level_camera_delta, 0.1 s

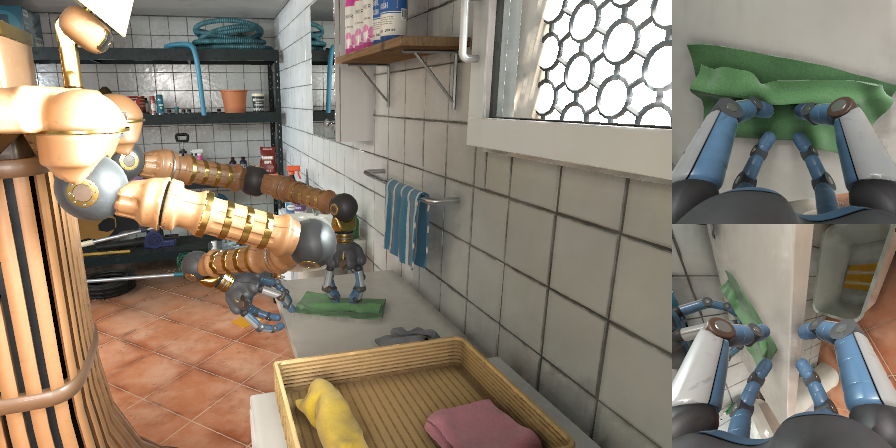R -163 600 1296, 78 59 21, -59 57 57, 62, tips 0 -41 178, 41 0 179, 0 41 179, -41 0 179. L 20 587 1368, 0 100 0, -74 0 -67, 47, tips 0 34 179, 35 1 179, 0 -33 179, -34 0 179. Base. Camera 611, 0 25 97, 100 1 0

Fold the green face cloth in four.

R501500500500500500499i498498500m500500500r500500500 L496503501500486500502t500502501i501500501m499499501r499501501 B500500500
